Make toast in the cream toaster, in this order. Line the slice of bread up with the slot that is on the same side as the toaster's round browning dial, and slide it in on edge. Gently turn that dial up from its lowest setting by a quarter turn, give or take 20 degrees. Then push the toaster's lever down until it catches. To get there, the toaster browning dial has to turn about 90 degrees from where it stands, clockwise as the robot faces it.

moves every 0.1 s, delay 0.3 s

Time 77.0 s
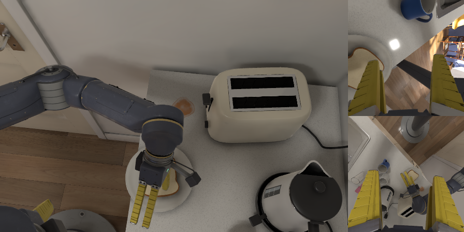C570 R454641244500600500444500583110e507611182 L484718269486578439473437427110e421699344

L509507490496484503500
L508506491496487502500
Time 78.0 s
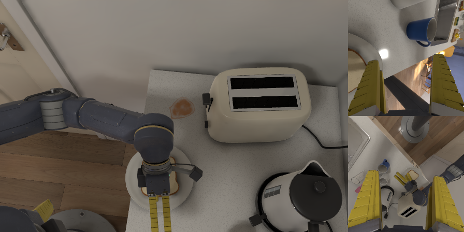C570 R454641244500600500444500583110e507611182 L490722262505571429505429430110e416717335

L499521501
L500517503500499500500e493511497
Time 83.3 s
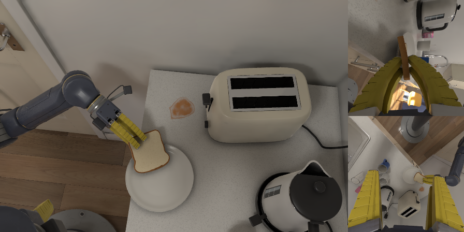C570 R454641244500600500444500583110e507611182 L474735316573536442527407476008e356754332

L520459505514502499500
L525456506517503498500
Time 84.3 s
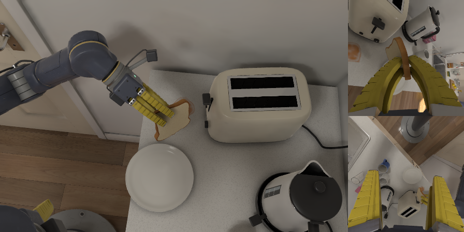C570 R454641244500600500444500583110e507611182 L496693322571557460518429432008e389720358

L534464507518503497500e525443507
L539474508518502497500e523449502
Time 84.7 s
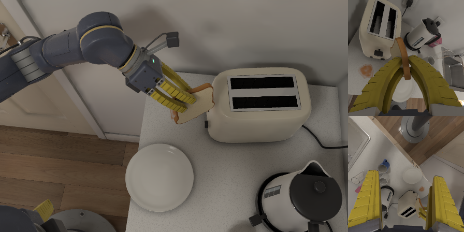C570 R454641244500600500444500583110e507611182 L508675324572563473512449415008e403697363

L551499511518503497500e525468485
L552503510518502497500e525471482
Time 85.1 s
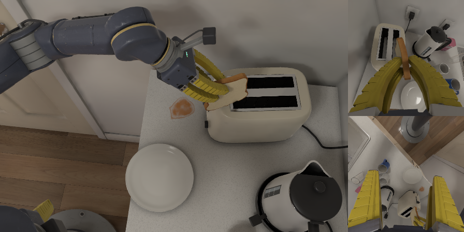C570 R454641244500600500444500583110e507611182 L524669327574566485508470405008e413677362

L537504507512502497500
L525503504508501498500e513491486
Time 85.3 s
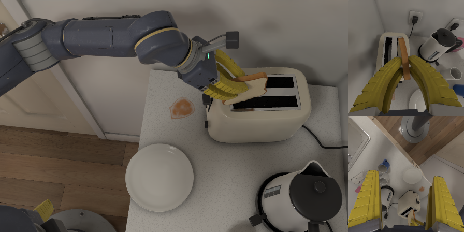C570 R454641244500600500444500583110e507611182 L538670330575566494505485401008e418671358

hold
L502501501501499499500
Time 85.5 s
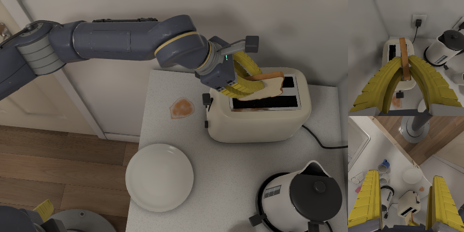C570 R454641244500600500444500583110e507611182 L546670332576566499503495400008e423666353

hold
hold
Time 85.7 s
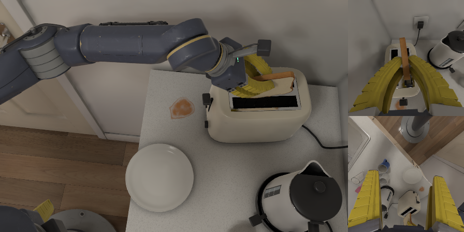C570 R454641244500600500444500583110e507611182 L550671332576565501502499400008e427664349

hold
hold
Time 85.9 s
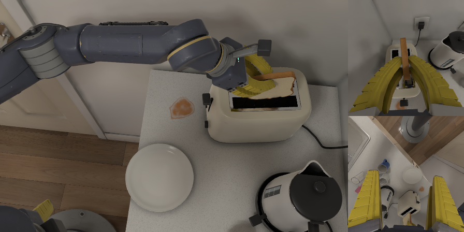C570 R454641244500600500444500583110e507611182 L551671333576565502503500400008e427663349

hold
L500505500
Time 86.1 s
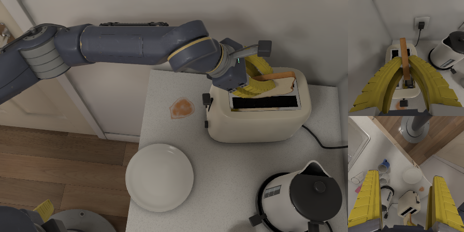C570 R454641244500600500444500583110e507611182 L551671332576564502503500400008e427663349

L500510500
L500517500
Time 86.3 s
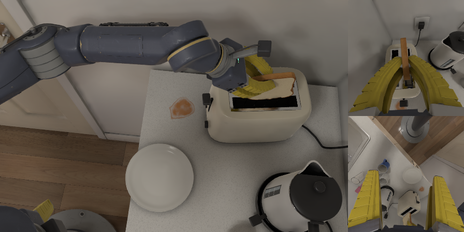C570 R454641244500600500444500583110e507611182 L551671332576564502503500400008e427663349

L501520500
L501525500
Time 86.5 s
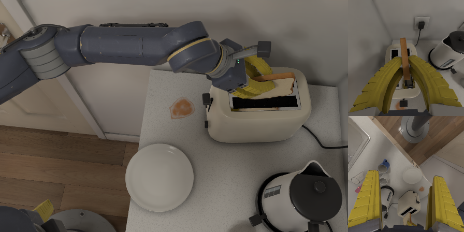C570 R454641244500600500444500583110e507611182 L551672332576564502503500400008e427664349

L500527500
L500527500
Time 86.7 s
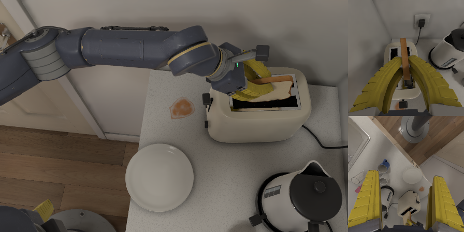C570 R454641244500600500444500583110e507611182 L551676332576565502503500400008e426666349

L500526500e496514502
L500523499e496507504
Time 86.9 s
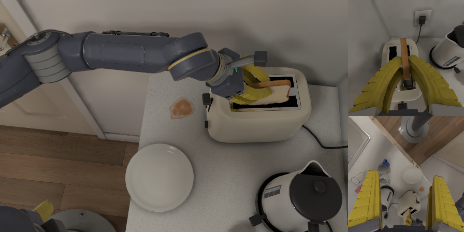C570 R454641244500600500444500583110e507611182 L551681332576565502503500400008e426669349

L500520499e496506503
L500514500
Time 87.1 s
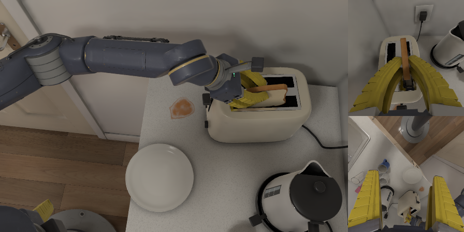C570 R454641244500600500444500583110e507611182 L551687332576564502503500400008e425673349

L500511500500500500537
L500505501
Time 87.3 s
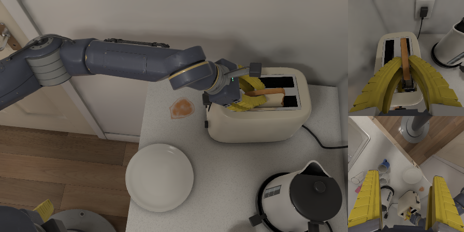C570 R454641244500600500444500583110e507611182 L551691332577564502503500400008e425675350

hold
hold
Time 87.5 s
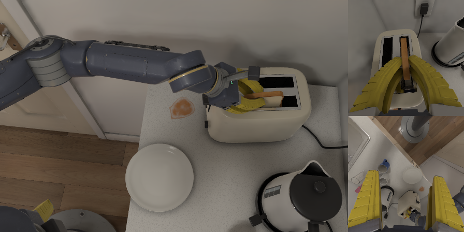C570 R454641244500600500444500583110e507611182 L551694332576564502503500400008e424676350

hold
hold
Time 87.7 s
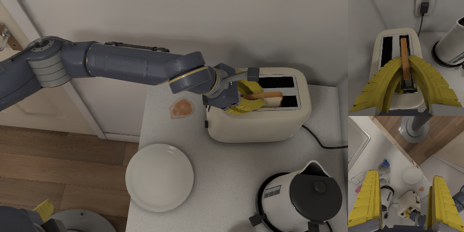C570 R454641244500600500444500583110e507611182 L551695332577564502503500400008e424677350

hold
hold
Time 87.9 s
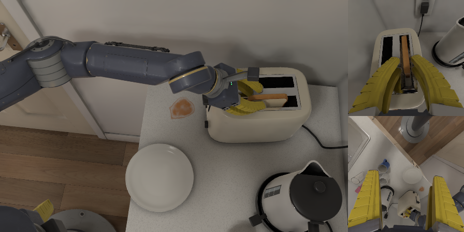C570 R454641244500600500444500583110e507611182 L551695332577564502503500400024e424677350

hold
hold
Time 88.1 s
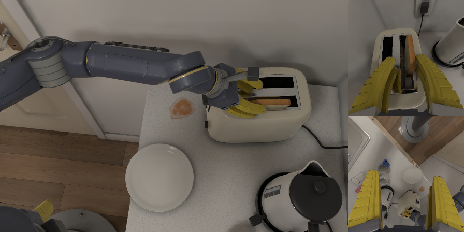C570 R454641244500600500444500583110e507611182 L551695332577564502503500400046e424677350

L497491499499500499504
L494482499498500498500
L486478498497499497500
L479482496495498496500
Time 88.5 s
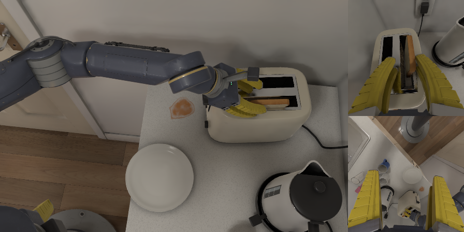C570 R454641244500600500444500583110e507611182 L551695332577564502503500400046e424677350

L468490493492498494500
L459498490490498493500
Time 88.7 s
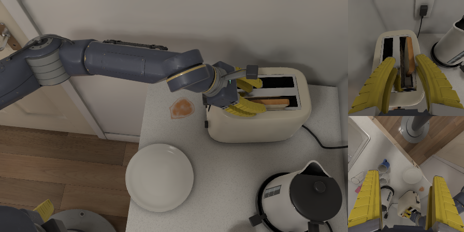C570 R454641244500600500444500583110e507611182 L550693332577564502503499400046e423676352

L451507488489497492500
L449512487488497491500
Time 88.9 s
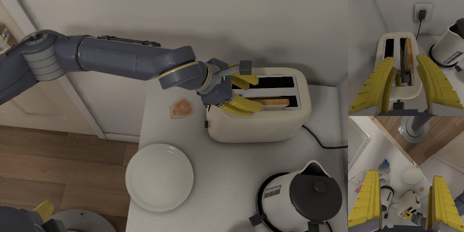C570 R454641244500600500444500583110e507611182 L546688331579561501504496400051e420676355

L452519490487497490500
L459525494487497490467
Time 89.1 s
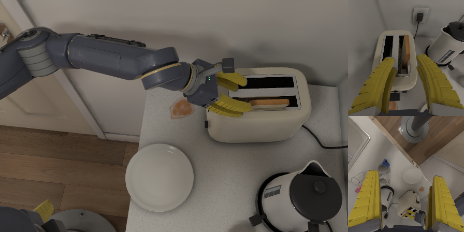C570 R454641244500600500444500583110e507611182 L537687330582557498506489401051e413681360

L470535499488498491500
L481542504488498491500
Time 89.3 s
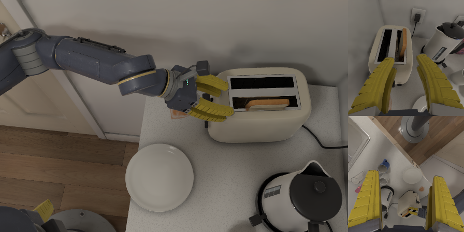C570 R454641244500600500444500583110e507611182 L527689327586551496507480402051e404690365

L491550509489497491500
L497554511489497492500
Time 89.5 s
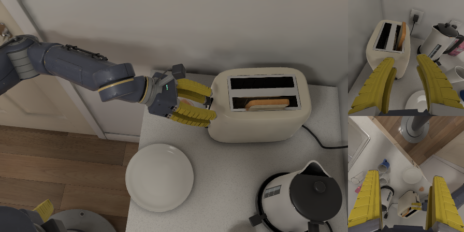C570 R454641244500600500444500583110e507611182 L518693326589545494508471405051e395700367

L500554512490497492500
L502551511492497493500
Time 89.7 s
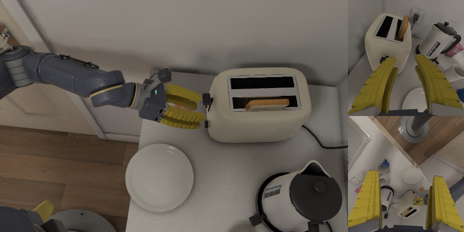C570 R454641244500600500444500583110e507611182 L514701326592539491507463407037e387712365

L503546508493498494500e485529479
L505538504495498496500e491520483
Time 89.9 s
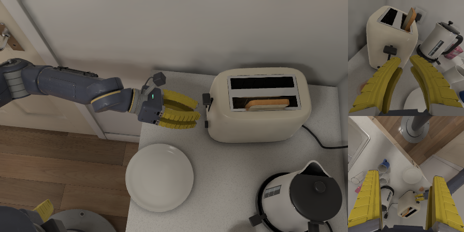C570 R454641244500600500444500583110e507611182 L513712328594533491507455411019e381723360

L506530503497499497500
L505521501498499498500
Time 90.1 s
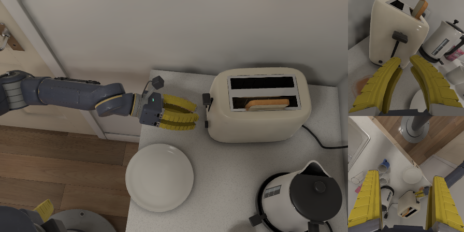C570 R454641244500600500444500583110e507611182 L513723331596528491506449414019e376731355

L503511501
L501504499
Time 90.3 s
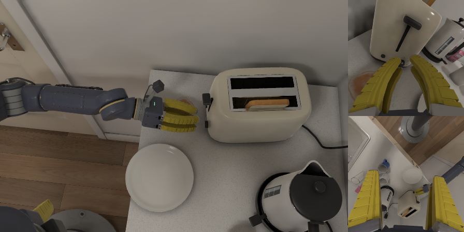C570 R454641244500600500444500583110e507611182 L514731332597524490505446416019e374735352

hold
hold
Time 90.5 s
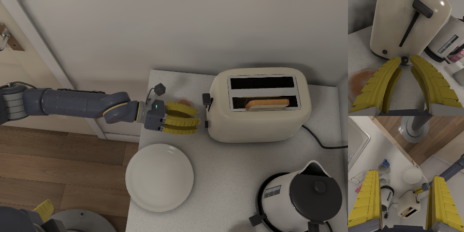C570 R454641244500600500444500583110e507611182 L515735332597522490505445417019e374737350

L505502500
L510505500
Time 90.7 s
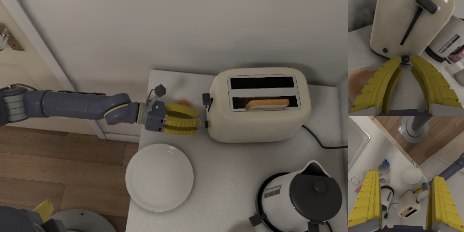C570 R454641244500600500444500583110e507611182 L516736332597522491505444417019e374738349

L513506499
L512505499
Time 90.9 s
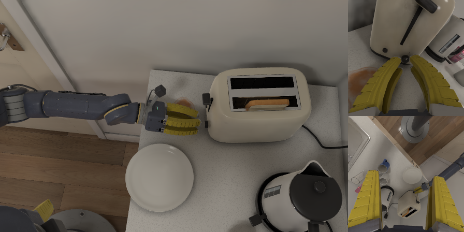C570 R454641244500600500444500583110e507611182 L516736332597522491505444417019e374738349

L511503499
L508502499
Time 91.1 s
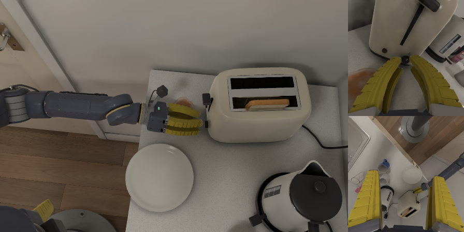C570 R454641244500600500444500583110e507611182 L518737332597522491505444417019e376738348

L504501500
hold
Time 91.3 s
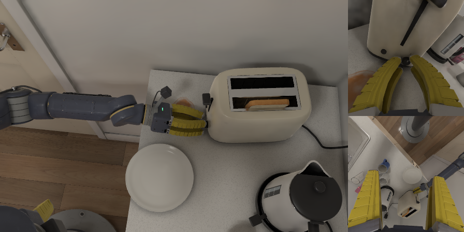C570 R454641244500600500444500583110e507611182 L520738332597522491505444417019e378738347

hold
L500500500500500500481
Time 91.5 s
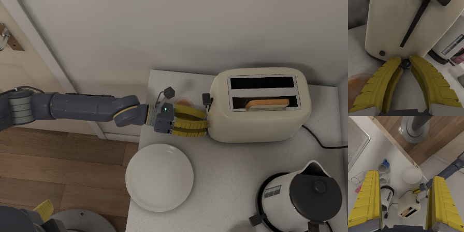C570 R454641244500600500444500583110e507611182 L522739332597522491505444417019e379737347

hold
hold
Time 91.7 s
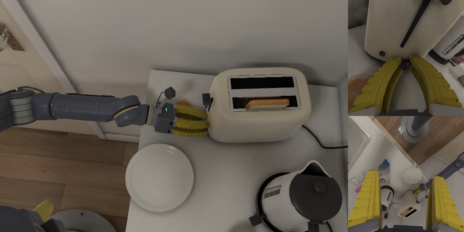C570 R454641244500600500444500583110e507611182 L522739332597522491505444417019e380737346

hold
hold
L500501501
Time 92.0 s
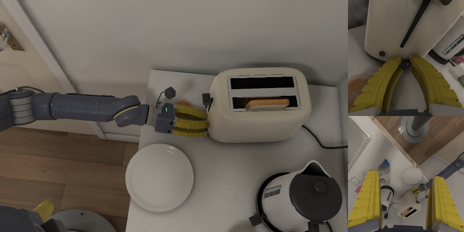C570 R454641244500600500444500583110e507611182 L522739332597522491505444417018e380737346

L501501501501500500500
L501502501508502500500e501500500
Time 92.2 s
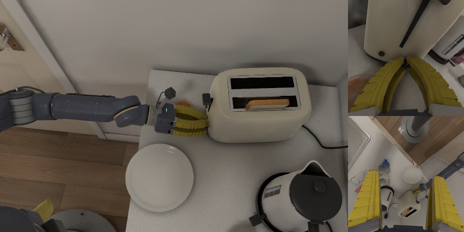C570 R454641244500600500444500583110e507611182 L522739331597522491505444417005e380737346

L501502500516504499500e501498501
L501502500524505498500e501499500
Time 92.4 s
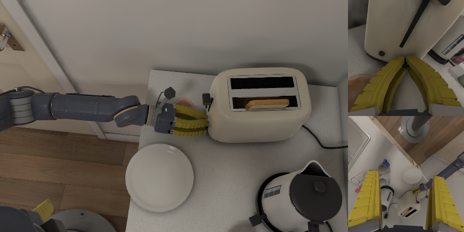C570 R454641244500600500444500583110e507611182 L522739331597522491505444417001e380737346

L501502500529506497500e501501498
L501502500532507497500e501501498
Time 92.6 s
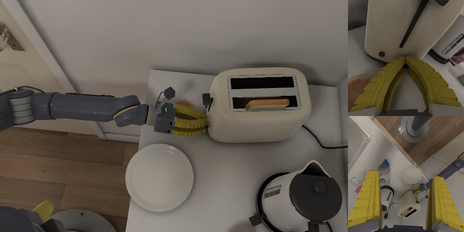C570 R454641244500600500444500583110e507611182 L522739332597522490504448415000e380737347

L501502500534508497500e501501499
L501502500536509497500e501500500
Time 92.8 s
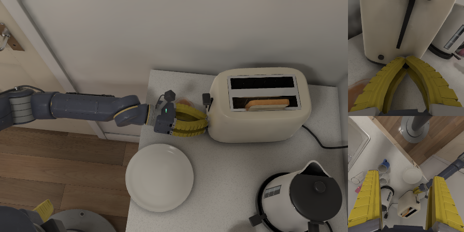C570 R454641244500600500444500583110e507611182 L522739332597522491500462408000e380737347

L501502501537509497500e501499500
L501502501537508497500e501498502
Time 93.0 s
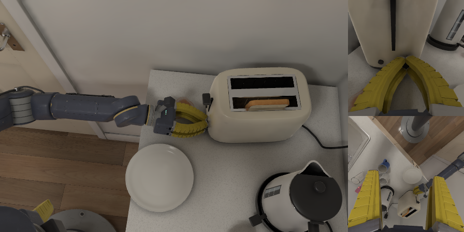C570 R454641244500600500444500583110e507611182 L522738332597522491495483402000e380737347

L501502501536508497500e501497503
L502502501534508497500e501498502
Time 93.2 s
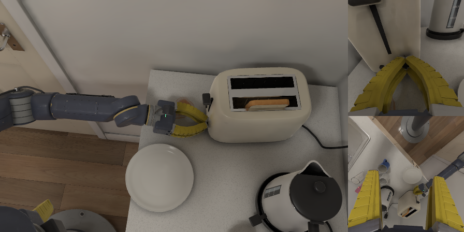C570 R454641244500600500444500583110e507611182 L522738331597522491488508401000e380737347

L502502501531507497500e501500500
L502502501527506498500e501499500
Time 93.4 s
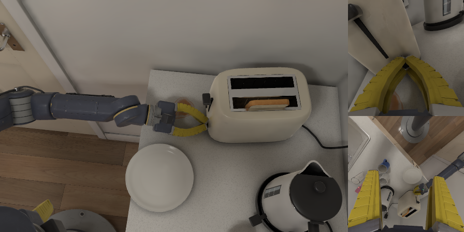C570 R454641244500600500444500583110e507611182 L522738331597522491483534407000e380737347

L502502501522505499510e501498501
L502502501513503499507e501498501
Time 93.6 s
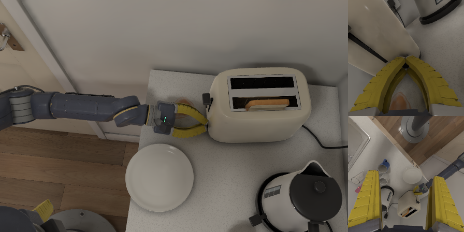C570 R454641244500600500444500583110e507611182 L522738331597522491480555419000e380737347

Le501499501
L502502501501501500500
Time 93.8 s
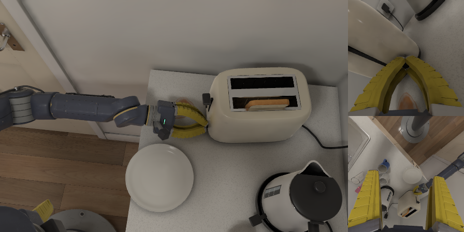C570 R454641244500600500444500583110e507611182 L522739331597522491478570432000e380737347

hold
hold
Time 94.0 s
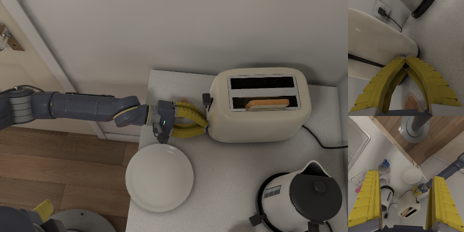C570 R454641244500600500444500583110e507611182 L522739331597522491477577441000e380737347

hold
hold
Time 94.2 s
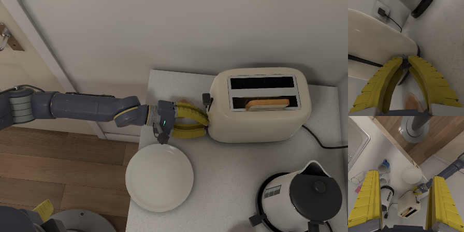C570 R454641244500600500444500583110e507611182 L522739332597522491477578442014e380736348

L494499500499500500500
L488497500498499500500
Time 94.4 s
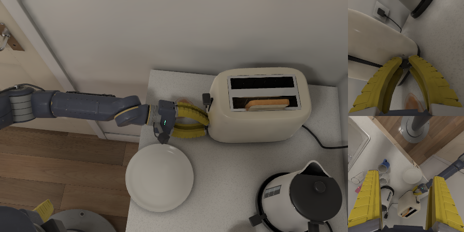C570 R454641244500600500444500583110e507611182 L522739332597523490476578442014e380736348

L484494500496499500500
L484490500494499499494
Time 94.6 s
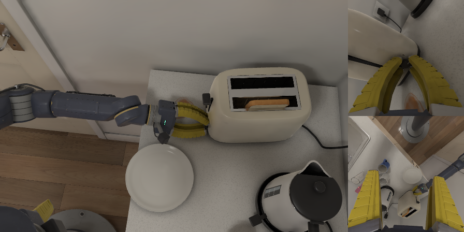C570 R454641244500600500444500583110e507611182 L522739332597523490476578442014e380736348

L486485502490499499500
L489480503487498500500
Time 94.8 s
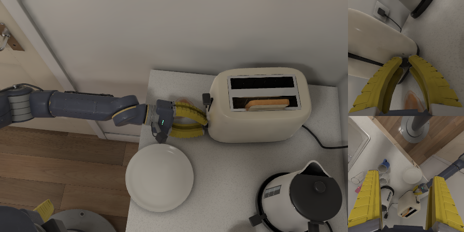C570 R454641244500600500444500583110e507611182 L520738332597523491476577441014e378737348

L493475505485497500500
L496472505483497499500
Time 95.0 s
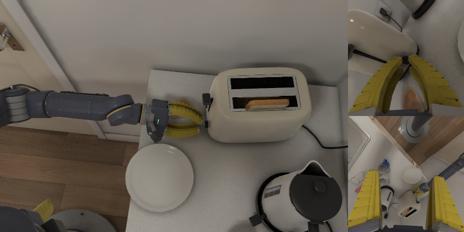C570 R454641244500600500444500583110e507611182 L517737332597522490477575437014e375738349

L498471505481497499500
L498472505481497500500
